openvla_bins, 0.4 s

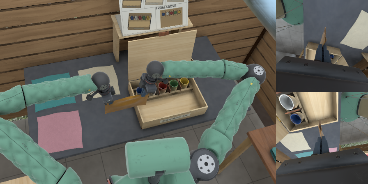R 29 11 1446, -27 59 76, 30 81 -51, 2. L -151 51 1404, 13 50 86, -30 -81 51, 3. Base. Camera 1450, 7 -55 -83

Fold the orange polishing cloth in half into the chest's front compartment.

194 119 139 128 129 129 0 193 119 140 127 130 129 13 128 128 128
